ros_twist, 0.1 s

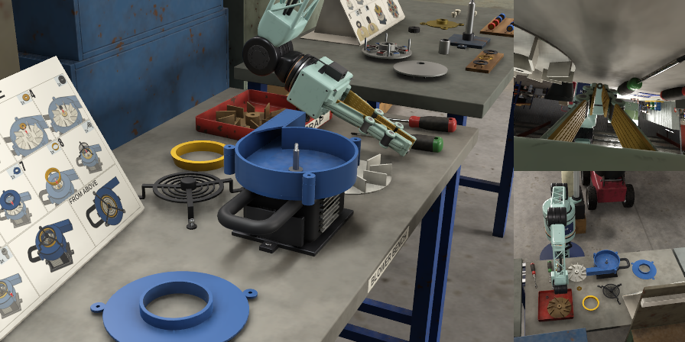R 486 -327 38, -78 45 -43, -50 -87 1, 14. Base. Camera 817 1106 603, -3 -92 -40, -100 3 0

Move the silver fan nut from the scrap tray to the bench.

twist: {linear: {x: 0.003, y: 0.001, z: -0.034}, angular: {x: 0.00, y: 0.00, z: 0.00}}
gripper: {position: 0.009}
cmd_vel: {linear: {x: 0.000, y: 0.000}, angular: {z: 0.00}}
